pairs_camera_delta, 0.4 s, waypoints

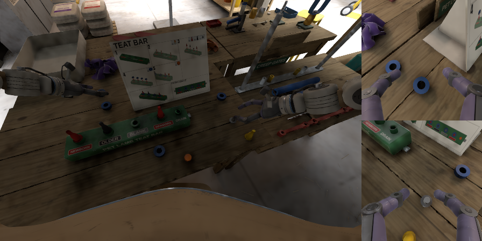R 240 -34 550, -59 10 80, 51 -72 46, 41, tips 0 -29 146, 0 29 146. L -372 -135 596, 29 -13 95, 91 35 -23, 73, tips 0 45 146, 0 -45 147. Base. Head 0 57. Camera 542, 0 -54 -84

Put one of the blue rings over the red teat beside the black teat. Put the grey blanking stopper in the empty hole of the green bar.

R: position x=+22 y=+6 z=+15 rotation rx=+0.3 ry=+1.0 rz=+3.2 grip=+1 thumb thumb_x=+0 thumb_y=+0 thumb_z=+0 index index_x=+0 index_y=+1 index_z=+0 | L: position x=-66 y=-37 z=+62 rotation rx=+0.2 ry=-9.4 rz=-13.9 grip=+1 thumb thumb_x=+0 thumb_y=+0 thumb_z=+0 index index_x=+0 index_y=-1 index_z=+0 | base forward=+0 left=+0 turn_left=+0.0 | head pan=-0.1 tilt=-0.1
